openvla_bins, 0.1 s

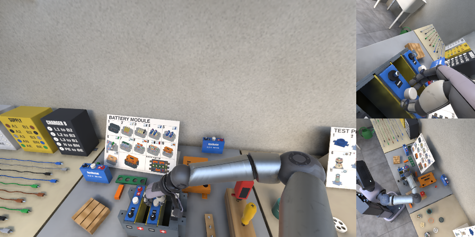R -87 319 532, 0 81 59, -99 -7 9, 28, tips 12 17 104, 20 58 105, 5 57 105, -9 36 47. Base. Head -18 32. Camera 668, 0 -85 -53

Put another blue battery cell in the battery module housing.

128 128 128 128 128 128 113 128 126 128 128 129 128 128 129 128 128 128 128 128 128 128 128 128
